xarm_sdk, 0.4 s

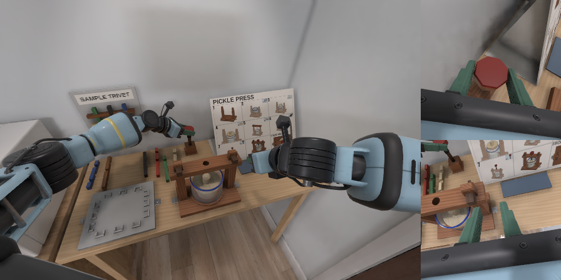R 531 -37 230, 63 34 -70, 48 -88 0, 30. L 745 254 132, 64 -51 -57, -62 -78 0, 50. Base. Camera 159 19 592, 75 17 -64, 22 -98 0
right.set_servo_cartesian([530.8, -36.9, 229.6, 179.9, -45.9, 28.8])
right.set_gripper_position(230)
left.set_servo_cartesian([745.2, 253.8, 131.7, -179.9, -55.0, -38.5])
left.set_gripper_position(387)
base.move(0.0, 0.0, 0.0)

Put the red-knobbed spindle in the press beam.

right.set_servo_cartesian([530.9, -37.0, 229.5, 179.9, -45.9, 28.8])
left.set_servo_cartesian([745.4, 253.8, 162.1, -179.9, -54.9, -38.5])
left.set_gripper_position(323)
base.move(0.1, 0.0, 0.0)
